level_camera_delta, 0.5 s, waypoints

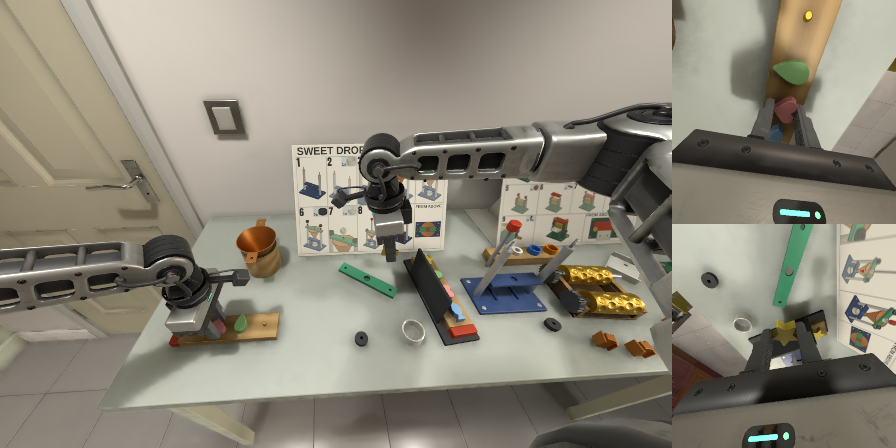R 115 351 332, 22 98 0, 4 -1 100, 33. L -253 468 223, 0 100 0, 7 0 -100, 27. Base. Camera 504, 0 65 76, 100 0 0

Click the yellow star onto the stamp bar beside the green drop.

R491501497500500500496 L499494500500500500515
